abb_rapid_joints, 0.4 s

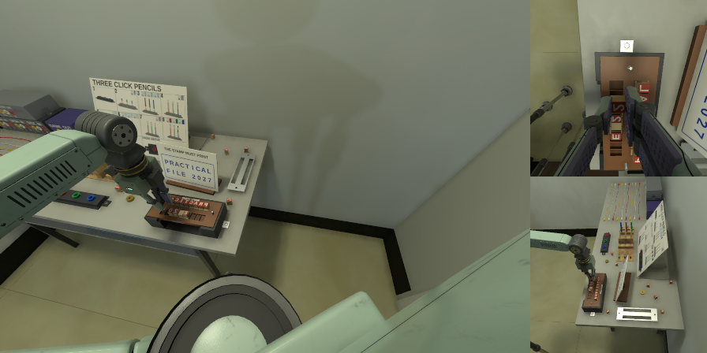R joints -79 107 84 120 74 86 -97, 629 118 890, 3 1 -100, 83 -56 2, 15. Torso joints 617. Base. Camera 228 -32 1344, 61 -27 -75, -41 -91 0
MoveAbsJ [-78.6,106.8,83.7,119.6,73.9,85.9,-97.4], vmax, fine, tool0;
g_MoveTo 15.0;
Set_torso [617.3];
Set_base [0.0,0.0,0.0];

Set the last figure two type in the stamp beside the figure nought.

MoveAbsJ [-78.7,106.7,84.0,120.1,74.6,85.5,-97.7], vmax, fine, tool0;
g_MoveTo 0.1;
Set_base [0.0,-0.1,0.0];
